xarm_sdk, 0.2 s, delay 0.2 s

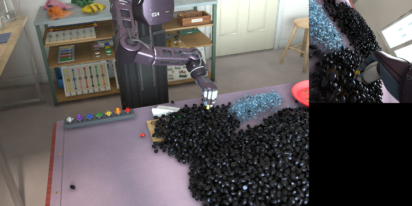R 513 -41 69, 16 -20 -97, 98 14 13, 3, tips 12 28 105, 13 50 106, 6 37 60, -8 34 54, -18 33 49. Base. Camera 1402 -781 733, -76 42 -49, 52 85 -7
arm.set_servo_cartesian([513.2, -40.7, 68.6, 172.4, 12.6, 96.6])
arm.set_gripper_position(34)
arm.move_thumb(12.2, 27.7, 104.7)
arm.move_index(13.4, 49.9, 106.0)
arm.move_middle(5.6, 37.1, 60.1)
arm.move_ring(-8.2, 33.6, 53.7)
arm.move_little(-17.9, 33.1, 48.5)
base.move(0.0, 0.0, 0.0)

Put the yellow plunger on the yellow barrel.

arm.set_servo_cartesian([504.6, -54.2, 85.9, 172.3, 11.1, 96.6])
arm.set_gripper_position(6)
arm.move_thumb(13.2, 30.9, 103.9)
arm.move_index(13.9, 46.5, 104.9)
arm.move_middle(5.5, 37.0, 60.5)
arm.move_ring(-8.3, 33.7, 54.0)
arm.move_little(-18.1, 33.1, 49.0)
base.move(0.2, 0.0, 0.0)
